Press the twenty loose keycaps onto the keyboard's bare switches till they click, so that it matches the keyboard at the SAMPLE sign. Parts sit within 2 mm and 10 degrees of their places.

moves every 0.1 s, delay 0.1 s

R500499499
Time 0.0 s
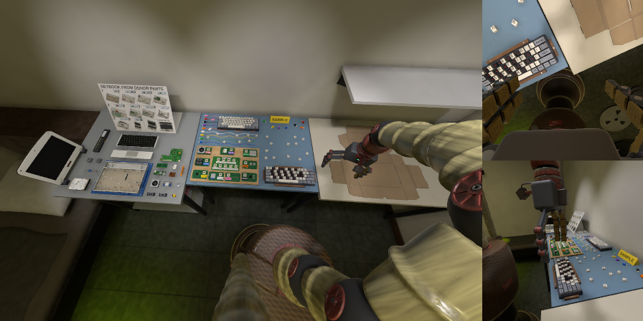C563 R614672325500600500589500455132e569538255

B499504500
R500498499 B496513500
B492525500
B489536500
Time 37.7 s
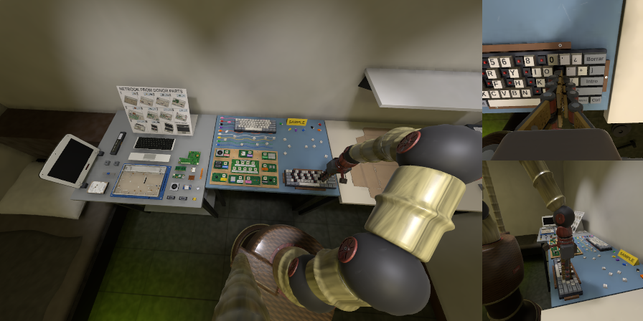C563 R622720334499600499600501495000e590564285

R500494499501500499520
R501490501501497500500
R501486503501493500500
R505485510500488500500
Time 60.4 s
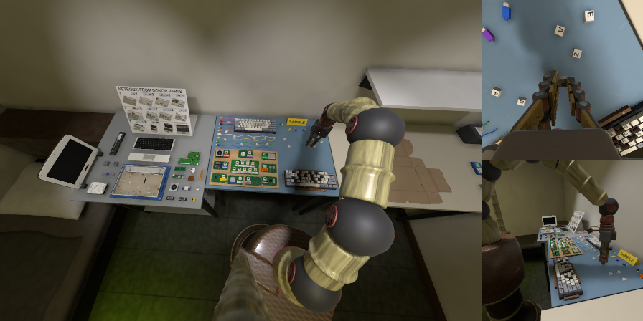C564 R610713386500600500569500427014e582578307

R506492470499539501500
R507495468499541500500
R506498467499543500500
R506498467500545500500
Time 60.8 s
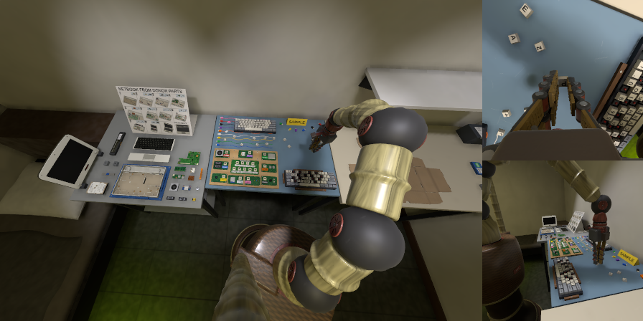C563 R613712374500600500515500401014e583572301

R507499467500546500500
R507498467500545500500
R506499467499545500500
R506498468499545500500
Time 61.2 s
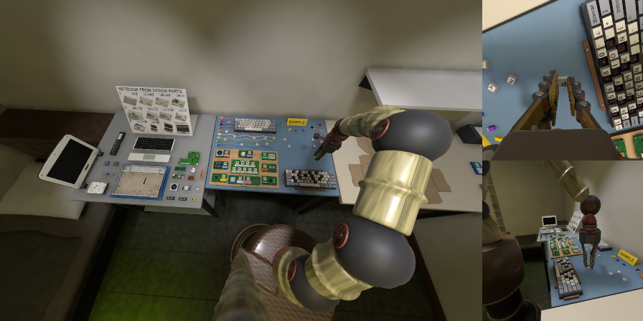C563 R616712360500600501449501414014e584566294

R506499467499543501500
R507499467500542500500
R507500468500540500500
R506502469500537500500
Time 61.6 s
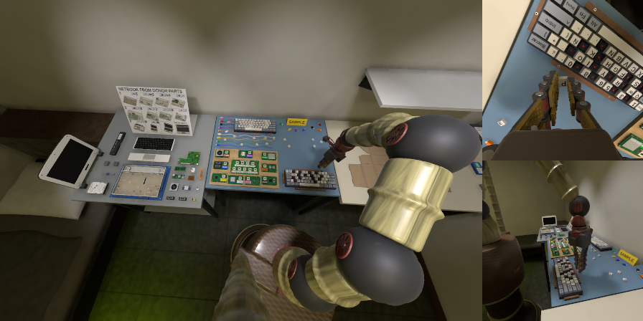C563 R618712347500600501408500460014e585562287

R505506474500533500500
R504508480499528500500
R502508487499520500500
R501506493500512500500
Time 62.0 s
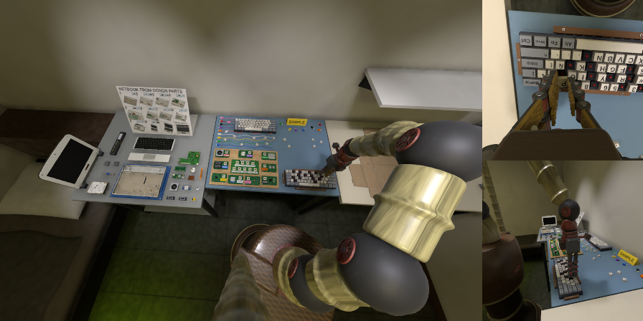C563 R620716338500600500400500501014e587562284

R500502497500506500500
R500500498
hold
Re499504499
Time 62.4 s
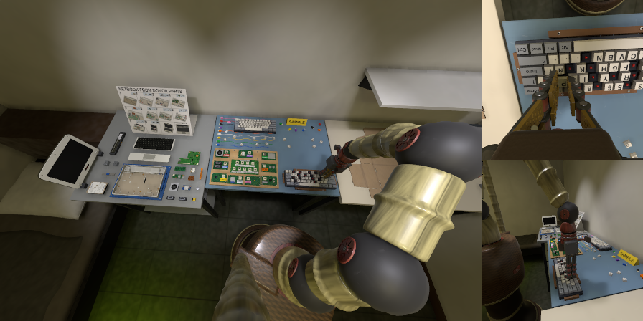C563 R620717337500600500400500506014e588562284

hold
R500498499
hold
R500500499
R499502499
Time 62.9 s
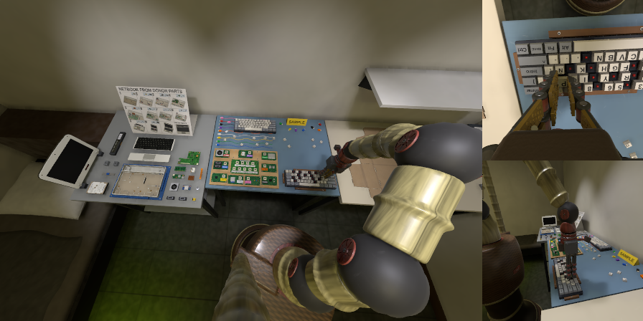C563 R620717338500600500400500506014e587563284

R499503499
R500503499
R500503499
R500502499500500500510
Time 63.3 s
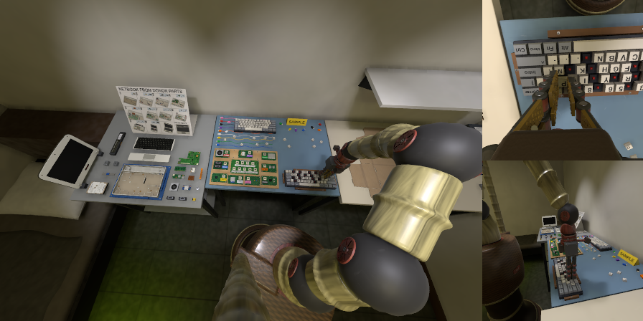C563 R620719338500600500400500506014e588564285

R500500499500500500505
hold
hold
hold
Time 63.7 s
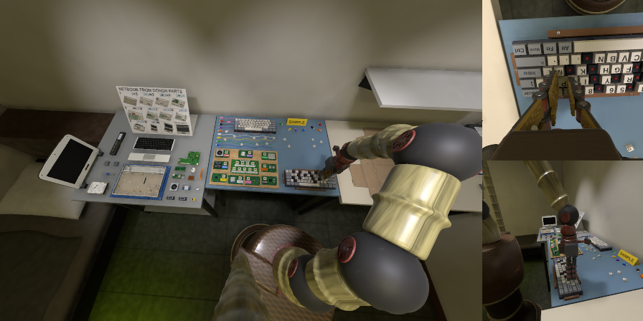C563 R620719338500600500400500506017e588564285

hold
R501499499500500500490
R500497499
R500495499
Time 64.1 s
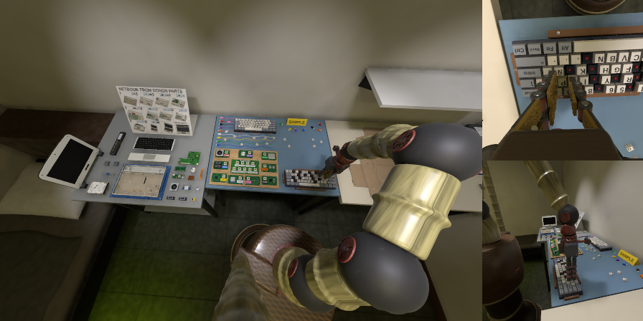C563 R620719338500600500400500506013e588564285

R500496499501500500497
R500497499
R500498499500500500504
R500498499500500500495
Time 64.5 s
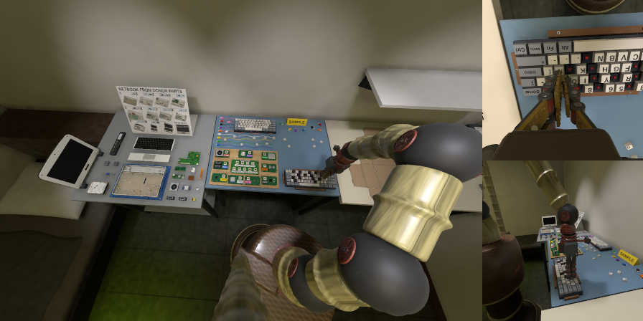C563 R620718338500600500400500506003e588564285

R500499499
R500500499
R500503499
R500507499
